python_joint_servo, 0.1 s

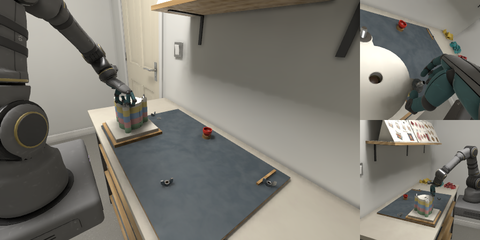R joints -55 15 0 110 -35 73 132, 345 231 159, 4 4 -100, 50 -86 -1, 22, tips 14 16 91, 14 63 92, 6 37 58. Torso joints 570. Base. Camera 169 -379 409, 53 72 -45, 82 -57 5
arm.servo_j([-0.964, 0.255, 0.000, 1.918, -0.618, 1.283, 2.302])
arm.gripper.move(0.022)
arm.move_thumb(0.014, 0.016, 0.091)
arm.move_index(0.014, 0.063, 0.092)
arm.move_middle(0.006, 0.037, 0.058)
torso.move(0.570)
base.move(0.000, 0.000, 0.000)

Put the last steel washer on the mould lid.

arm.servo_j([-0.964, 0.254, 0.000, 1.915, -0.617, 1.286, 2.299])
arm.move_thumb(0.014, 0.015, 0.091)
arm.move_middle(0.006, 0.037, 0.061)
